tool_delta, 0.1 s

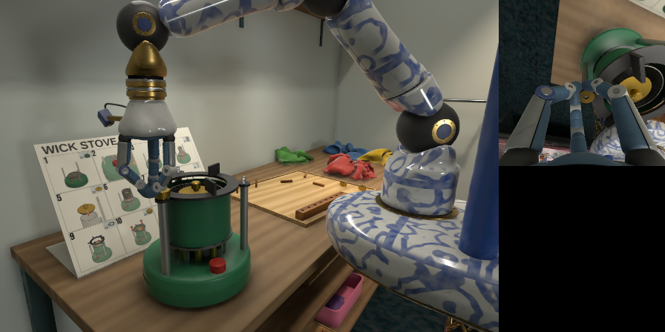R -162 170 492, -1 100 -2, 79 2 62, 5, tips 0 -8 145, 10 3 145, -11 -7 143. Base. Camera 394, 0 25 97, 100 -1 0

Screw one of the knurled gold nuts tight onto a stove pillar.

R500499501500500499509t500495502i504505502m496509504 B500500500
